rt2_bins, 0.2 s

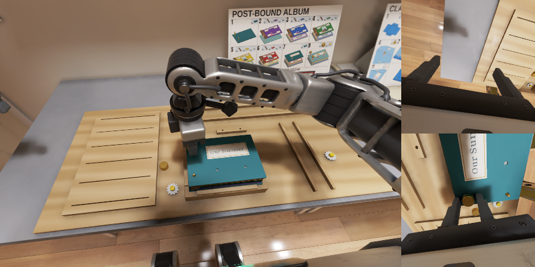R 370 -17 94, 0 -1 -100, -100 -8 0, 33. L 434 435 215, 0 0 -100, -1 -100 0, 110. Base. Head -7 52. Camera 115 -9 464, 61 -8 -79, -12 -99 0

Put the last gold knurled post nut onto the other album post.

0 128 128 138 128 128 128 177 128 128 128 128 128 128 0 128 128 128 128 128
